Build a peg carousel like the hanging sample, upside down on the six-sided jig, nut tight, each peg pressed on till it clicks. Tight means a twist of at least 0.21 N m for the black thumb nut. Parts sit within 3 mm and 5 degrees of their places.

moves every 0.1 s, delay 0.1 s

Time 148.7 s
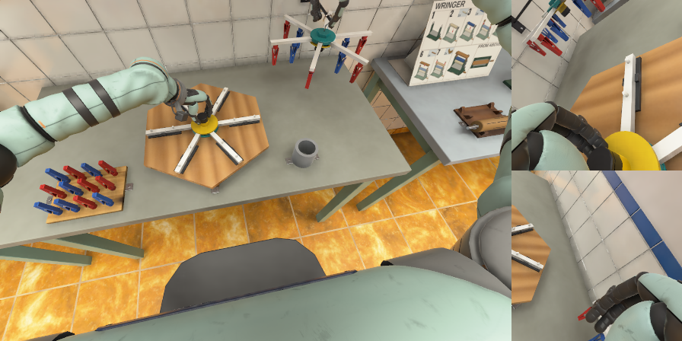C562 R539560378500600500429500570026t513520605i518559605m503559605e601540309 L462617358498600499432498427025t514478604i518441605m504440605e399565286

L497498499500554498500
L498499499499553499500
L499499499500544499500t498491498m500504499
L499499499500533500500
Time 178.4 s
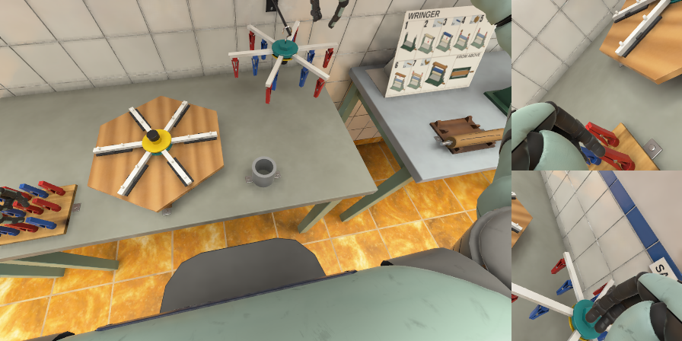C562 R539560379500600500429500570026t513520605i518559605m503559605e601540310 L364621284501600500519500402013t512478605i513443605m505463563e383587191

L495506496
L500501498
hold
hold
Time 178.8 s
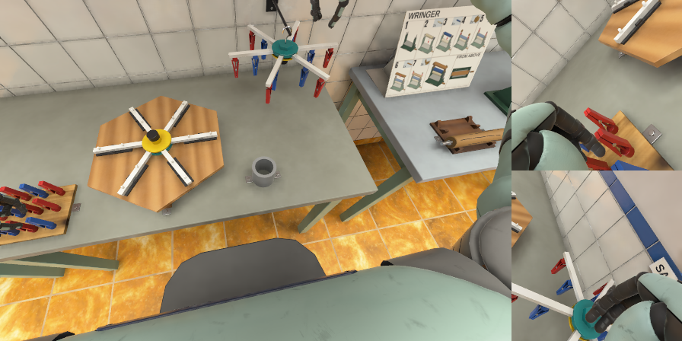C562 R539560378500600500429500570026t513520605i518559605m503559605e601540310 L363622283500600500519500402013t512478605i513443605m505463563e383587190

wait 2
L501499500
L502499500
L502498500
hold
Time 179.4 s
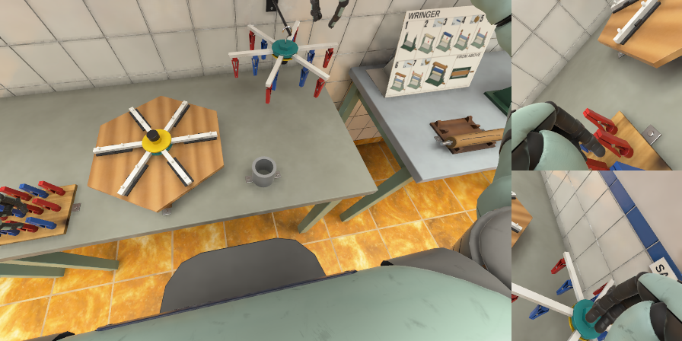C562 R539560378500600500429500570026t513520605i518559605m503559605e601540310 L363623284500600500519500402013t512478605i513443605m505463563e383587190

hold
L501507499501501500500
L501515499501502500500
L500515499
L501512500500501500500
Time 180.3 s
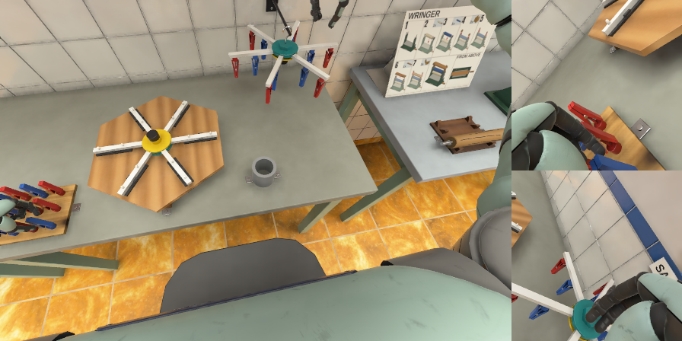C562 R539560378500600500429500570026t513520605i518559605m503559605e601540310 L363630284500600500517500401012t512478605i513443605m505463563e386591190

Lt500494500i500504500
Lt500494500
Lt500495500i500504500
Lt500495500i500504500
Lt500495500i500504500
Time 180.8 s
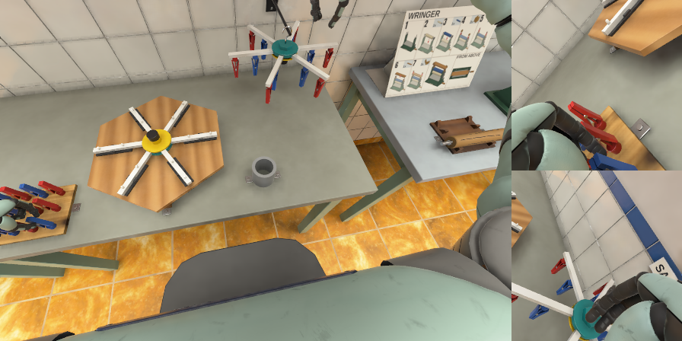C562 R539560378500600500429500570026t513520605i518559605m503559605e601540310 L363630284500600500517500401004t513472605i513447605m505463562e386591190

hold
Lt501495498i501505498m500500499
Lt501490496i502510496m500500497
Lt502486494i503514495
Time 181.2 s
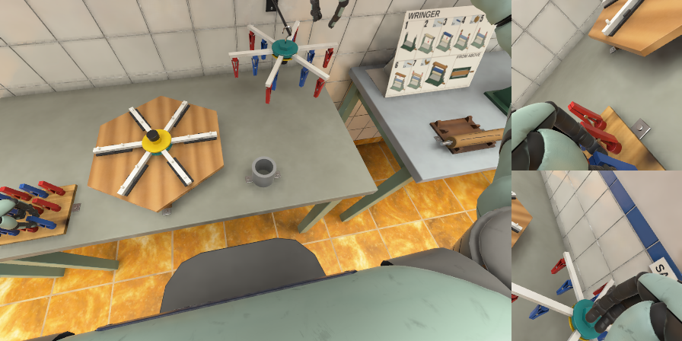C562 R539560378500600500429500570026t513520605i518559605m503559605e601540310 L363630284500600500517500401001t513470605i513449605m505463562e386591190

Lm500500497
Lm500500497
Li501513495
Lm500500497
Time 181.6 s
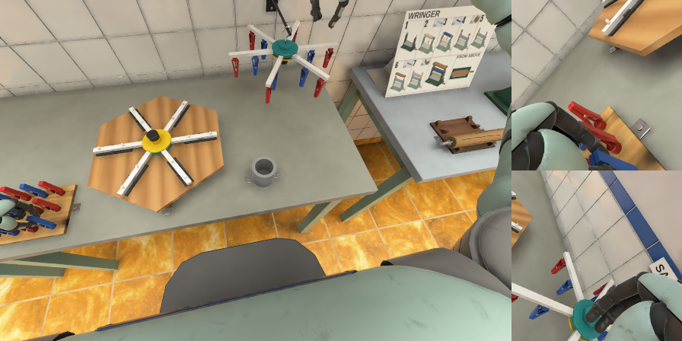C562 R539560378500600500429500570026t513520605i518559605m503559605e601540310 L363630284500600500517500401000t513469604i515450605m505463558e386591190

hold
L501497499
L501488500m500500498
L503478503
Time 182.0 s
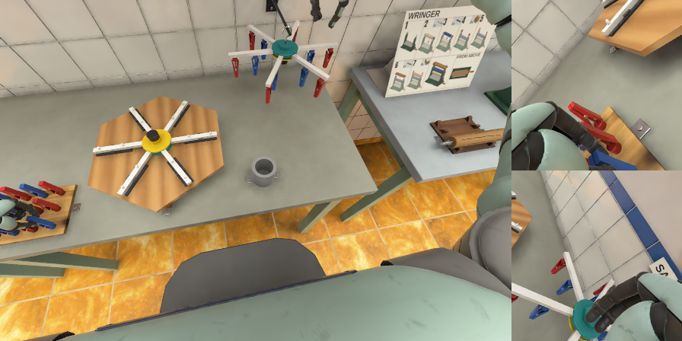C562 R539560378500600500429500570026t513520605i518559605m503559605e601540310 L364630284500600500517500401000t513469604i514450605m505463556e386591190

L512473514
L522471526m500499498e486494523
L527474534501499500500e486497531
L530478537e485496536
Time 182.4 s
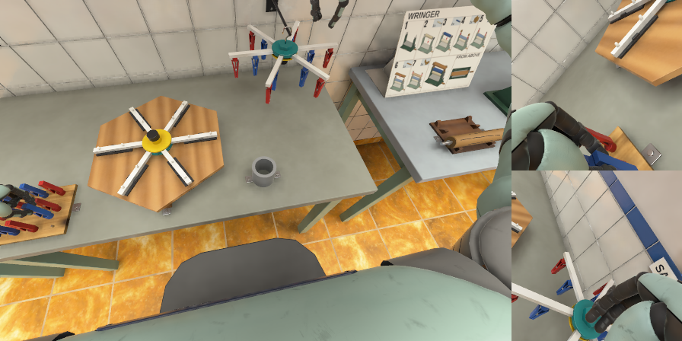C562 R539560379500600500429500570026t513520605i518559605m503559605e601540310 L370618293500600501517501401000t513469604i514450605m505463553e379587199

L531481538e487496540
L531483538501500500500e490498544
L531485539e495501547
L532487539501500500500
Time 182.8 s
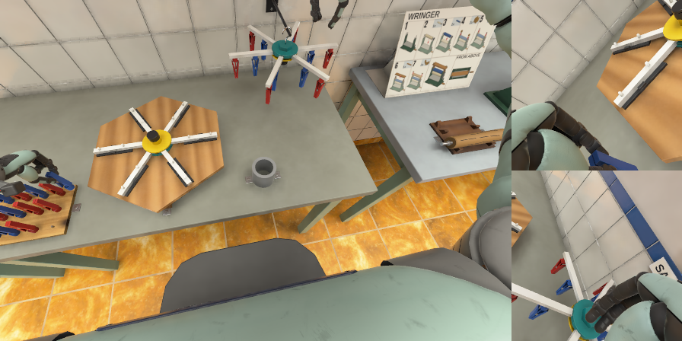C562 R539560378500600500429500570026t513520605i518559605m503559605e601540310 L384611310499600501518501402000t513469604i514450605m505462553e374586219

L533488539502500500500
L533490539
L531492537501500499500
L527494533
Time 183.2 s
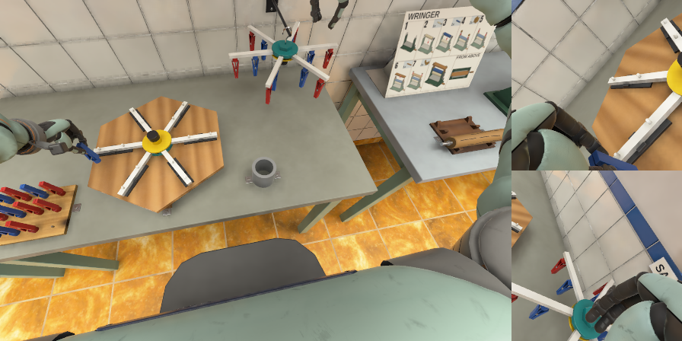C562 R539560378500600500429500570026t513520605i518559605m503559605e601540310 L397607327499600502519502402000t513469604i514450605m505462553e377587240

L521497525501500500500
L514500515
L507500506
L502499501
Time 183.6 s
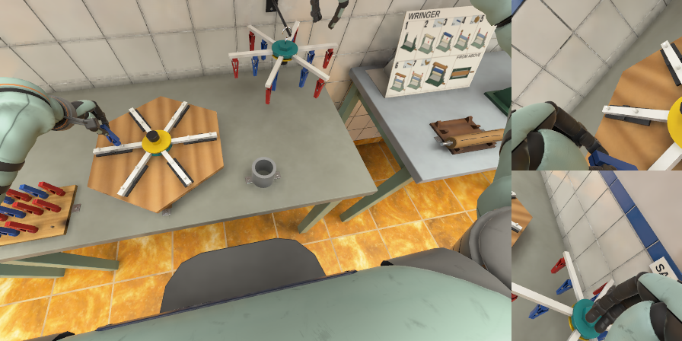C562 R539560378500600500429500570026t513520605i518559605m503559605e601540309 L405606337499600502519502402000t513469604i514450605m505462553e381588249

hold
hold
hold
hold
L501500498502498500500
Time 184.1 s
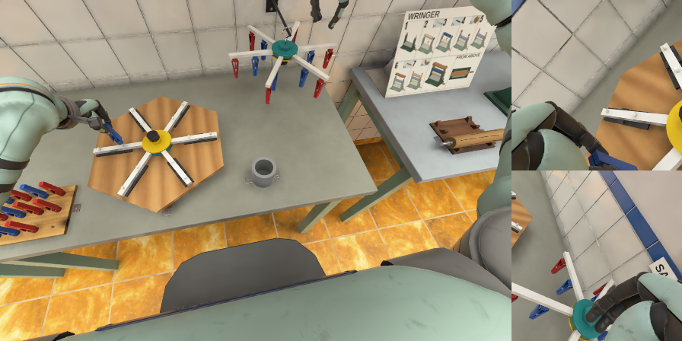C562 R539560378500600500429500570026t513520605i518559605m503559605e601540309 L406606338499600503519503402000t513469604i514450605m505462553e381588249

L501501497503497500500
L500500497503498500500
L500501497502499500500e503507497
L500501498501499500500
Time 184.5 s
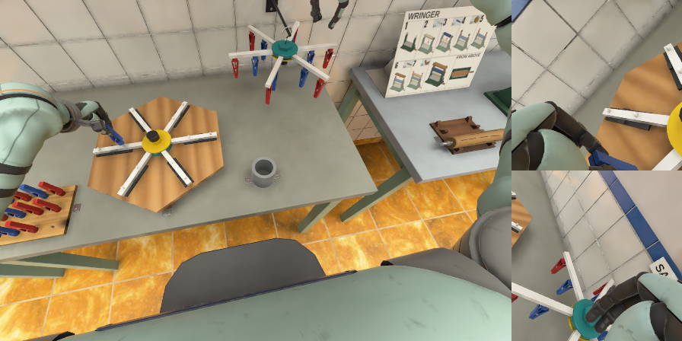C562 R539560378500600500429500570026t513520605i518559605m503559605e601540309 L406607337499600507522507403000t513469604i514450605m505462553e382590247

L500502499t503487495
L500504499
L500506499
L500508499
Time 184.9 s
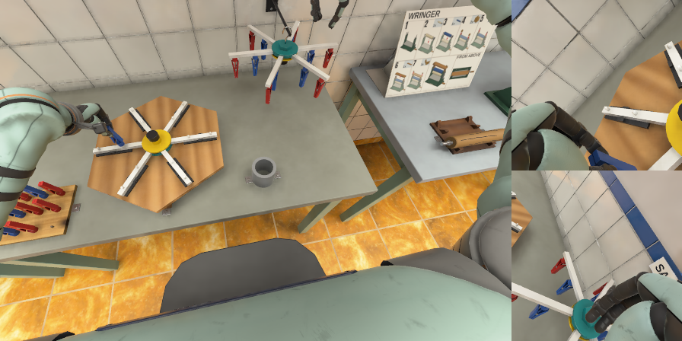C562 R539560378500600500429500570026t513520605i518559605m503559605e601540309 L406609337499600507523507403000t513469604i514450605m505462553e382591247

L500509498
L500508499
hold
hold
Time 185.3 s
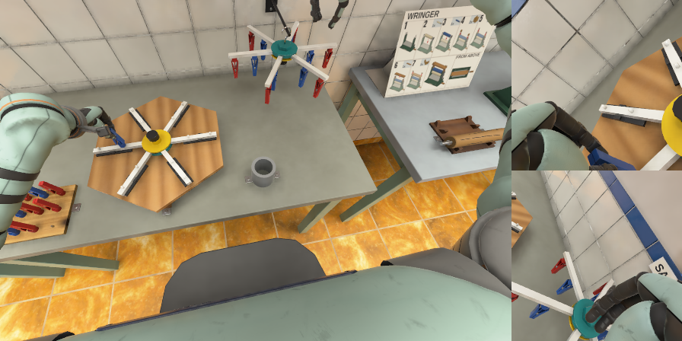C562 R539560379500600500429500570026t513520605i518559605m503559605e600540310 L405611337499600507523507403000t514468604i514449605m505462553e382592247

hold
L499500498t501491498i501510497
L499497498t500497499i500503499
L500497499t500500499i500499500
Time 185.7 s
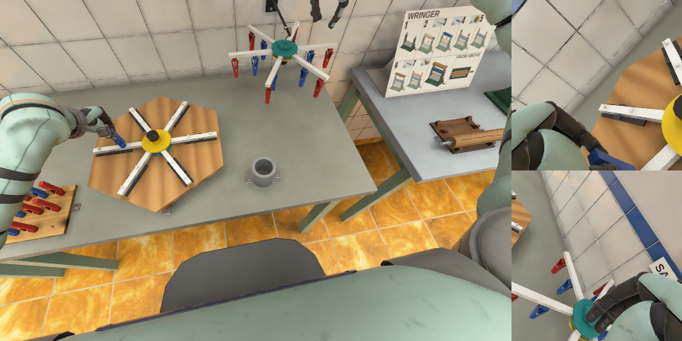C562 R539560378500600500429500570026t513520605i518559605m503559605e601540310 L405610337499600507523507403001t514469604i513449605m505462553e382592246

Lt500501500i500499500
Lt500501500i500498500
hold
hold
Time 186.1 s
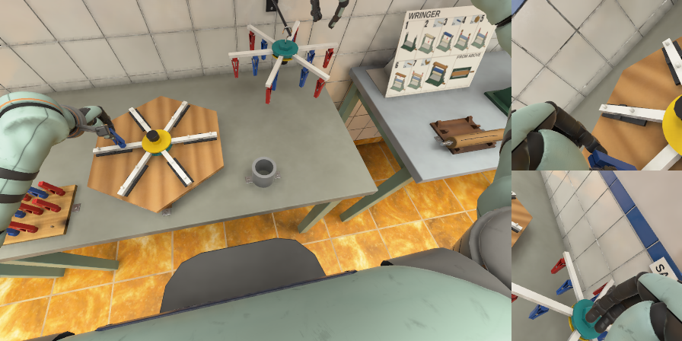C562 R539560378500600500429500570026t513520605i518559605m503559605e601540309 L406610337499600507523507403004t513471604i513447605m505462553e383592246

L500497499t500502500i500499500
L498489498t500506500i500497500m500500502
L494481496t500506500i500497500m500500504
L480484487499501500500t500505500m500500505
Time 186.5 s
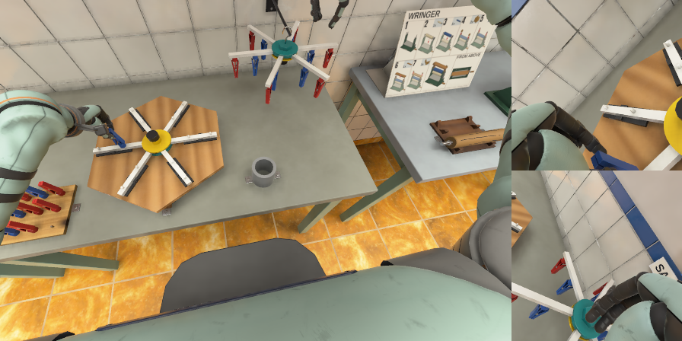C562 R539560378500600500429500570026t513520605i518559605m503559605e601540309 L405607336499600507523507403008t513474604i513445605m505462554e381590246

L466492478t500503500m500500504
L460501474499501500500m500501505
L458509473498501500500e491497466
L458513474498501500500m500501503e495500467
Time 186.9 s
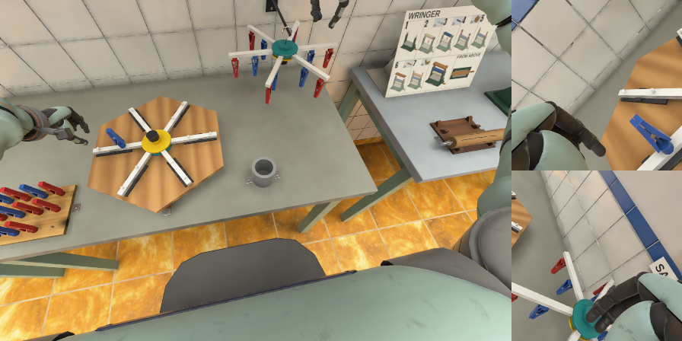C562 R539560378500600500429500570026t513520605i518559605m503559605e601540309 L390606327499600505521505402012t513478604i513443605m505463560e375586232

L459515475498501500500m500500502e497499469
L460518475498500500500e499499471
L462519475498500500500e501501475
L465519476498501500500
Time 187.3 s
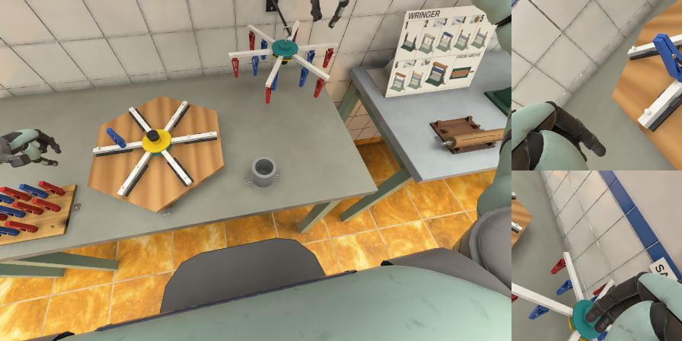C562 R539560378500600500429500570026t513520605i518559605m503559605e601540309 L372614316500600502520502402012t513478604i513443605m505464562e374586219

L469518480
L478515486499500501500
L487511491499500501500
L495505495
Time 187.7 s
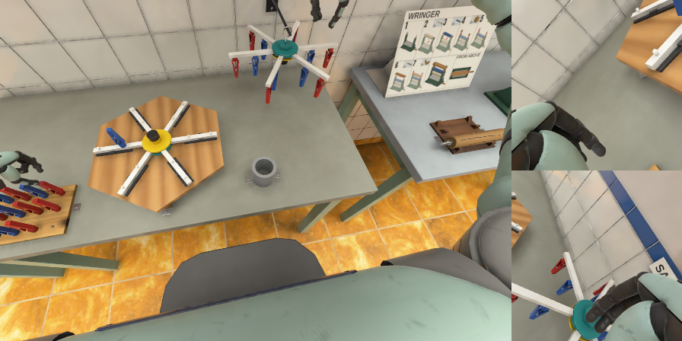C562 R539560378500600500429500570026t513520605i518559605m503559605e601540310 L360622309500600501519501402012t513478604i513443605m505463562e375586214

hold
hold
L501507500
L501515500
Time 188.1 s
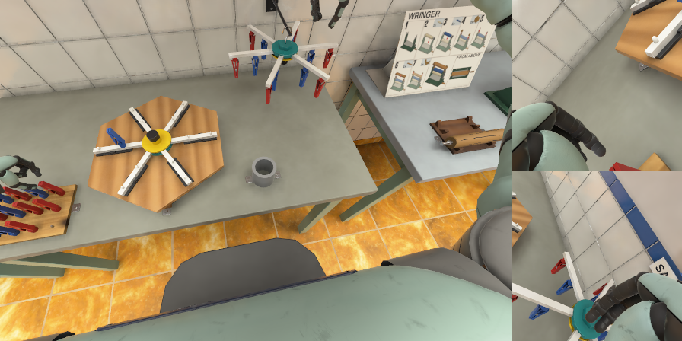C562 R539560378500600500429500570026t513520605i518559605m503559605e601540310 L359623308500600500519500402012t513478604i513443605m505463562e376587213

L501515499
L500512499
L501506499
L501501499
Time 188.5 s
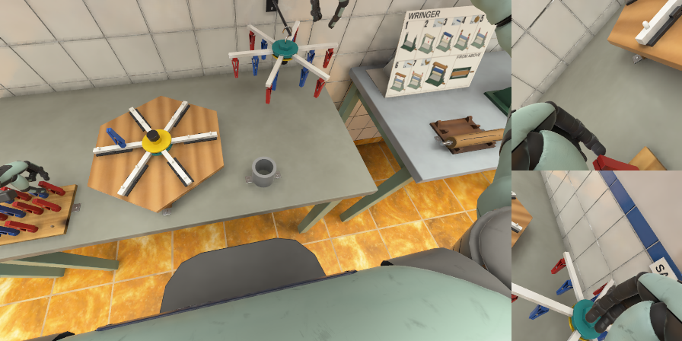C562 R539560378500600500429500570026t513520605i518559605m503559605e601540310 L359630308500600500519500402012t513478604i513443605m505463562e378590213

hold
Lt500499500i500502500
Lt500496500i500504500
hold
Li500504500
